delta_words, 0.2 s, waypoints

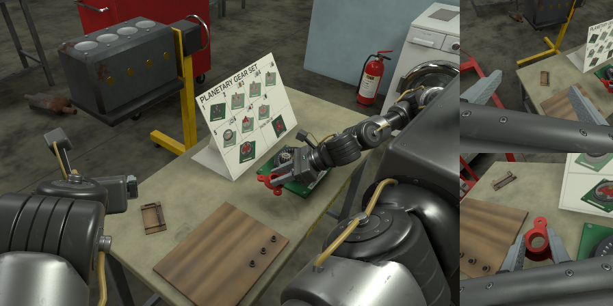R 140 711 744, -78 61 12, 15 0 99, 36. L -222 418 414, -25 56 79, 97 8 24, 110. Base. Camera 821, 1 64 77, 100 -1 0

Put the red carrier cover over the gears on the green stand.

R right 28 up 6 away 45 cw 6 close 10 L right 0 B500500500
